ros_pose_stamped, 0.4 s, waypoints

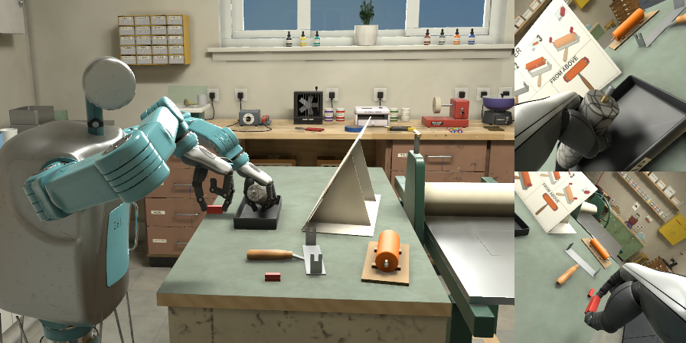R 412 -140 162, 0 0 -100, 100 1 0, 18, tips 16 23 124, 15 66 126, 7 45 62. L 492 280 29, 0 0 -100, -100 7 0, 9, tips 15 -34 122, 21 -57 123, 4 -59 123. Base. Camera 551 -1309 511, -4 97 -23, 100 4 -1
right_pose: {position: {x: 0.4118, y: -0.1399, z: 0.1623}, orientation: {x: 0.704, y: 0.710, z: 0.000, w: 0.000}}
right_gripper: {position: 0.0181}
right_thumb: {thumb_x: 0.0157, thumb_y: 0.0227, thumb_z: 0.1242}
right_index: {index_x: 0.0152, index_y: 0.0663, index_z: 0.1256}
right_middle: {middle_x: 0.0068, middle_y: 0.0453, middle_z: 0.0623}
left_pose: {position: {x: 0.4921, y: 0.2802, z: 0.0292}, orientation: {x: -0.682, y: 0.731, z: -0.001, w: 0.001}}
left_gripper: {position: 0.0090}
left_thumb: {thumb_x: 0.0155, thumb_y: -0.0341, thumb_z: 0.1222}
left_index: {index_x: 0.0206, index_y: -0.0574, index_z: 0.1232}
left_middle: {middle_x: 0.0044, middle_y: -0.0587, middle_z: 0.1230}
base: {forward: 0.0000, left: 0.0000, turn_left: 0.000}

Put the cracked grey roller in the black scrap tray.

right_pose: {position: {x: 0.4115, y: -0.1399, z: 0.1622}, orientation: {x: 0.704, y: 0.710, z: 0.000, w: 0.000}}
right_gripper: {position: 0.0031}
right_thumb: {thumb_x: 0.0162, thumb_y: 0.0351, thumb_z: 0.1217}
right_index: {index_x: 0.0169, index_y: 0.0524, index_z: 0.1215}
right_middle: {middle_x: 0.0068, middle_y: 0.0453, middle_z: 0.0622}
left_pose: {position: {x: 0.4930, y: 0.2804, z: 0.0219}, orientation: {x: -0.683, y: 0.731, z: -0.001, w: 0.001}}
left_gripper: {position: 0.0138}
left_thumb: {thumb_x: 0.0165, thumb_y: -0.0327, thumb_z: 0.1212}
left_index: {index_x: 0.0210, index_y: -0.0583, index_z: 0.1221}
left_middle: {middle_x: 0.0043, middle_y: -0.0641, middle_z: 0.1230}
base: {forward: 0.0000, left: -0.0001, turn_left: 0.000}
